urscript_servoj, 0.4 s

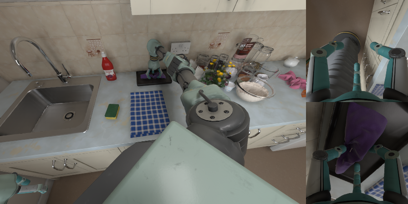R joints 63 51 -44 37 90 -101 -126, 543 -628 944, 8 -7 -99, -73 68 -11, 61, tips 0 -38 147, 33 19 147, -33 19 147. L joints 106 44 -123 124 -114 77 50, 403 209 1000, 0 0 -100, 99 -10 0, 73, tips 0 45 146, 39 -22 146, -39 -22 147. Torso joints 465. Base. Head -50 50. Camera 76 -61 1496, 41 -49 -77, -77 -64 0
servoj([1.0980, 0.8851, -0.7740, 0.6380, 1.5728, -1.7709, -2.2053]) # right
rq_move(146) # right
set_thumb([0.000, -0.038, 0.147]) # right
set_index([0.033, 0.019, 0.147]) # right
set_middle([-0.033, 0.019, 0.147]) # right
servoj([1.8543, 0.7673, -2.1448, 2.1726, -1.9969, 1.3522, 0.8729]) # left
rq_move(123) # left
set_thumb([0.000, 0.045, 0.146]) # left
set_index([0.039, -0.022, 0.146]) # left
set_middle([-0.039, -0.022, 0.147]) # left
set_torso([0.465])
set_base([0.000, 0.000, 0.0000])
set_head([-0.8729, 0.8736])

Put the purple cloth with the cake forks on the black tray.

servoj([1.0681, 0.9481, -0.7667, 0.8054, 1.5985, -1.8114, -2.0976]) # right
rq_move(144) # right
set_thumb([0.000, -0.039, 0.147]) # right
set_index([0.034, 0.020, 0.147]) # right
set_middle([-0.034, 0.020, 0.147]) # right
rq_move(122) # left
set_base([0.000, 0.000, 0.0003])
set_head([-0.8708, 0.8739])
